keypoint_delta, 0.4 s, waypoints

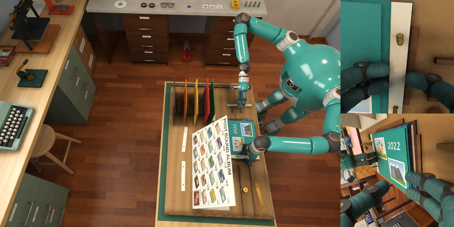R 447 1107 653, -4 51 -86, 9 86 50, 20, tips 0 -19 145, 12 18 146, -12 18 146. L 437 1176 352, -1 100 1, -4 1 -100, 18, tips 0 18 130, 12 -17 131, -12 -17 131. Base. Camera 2002, 0 88 48, 100 0 0

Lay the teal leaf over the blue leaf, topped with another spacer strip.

R498502507498499500493492495t500504500i500496500m500497500 L501490503500500495500500507t500504500i500494501m500496500 B500500500
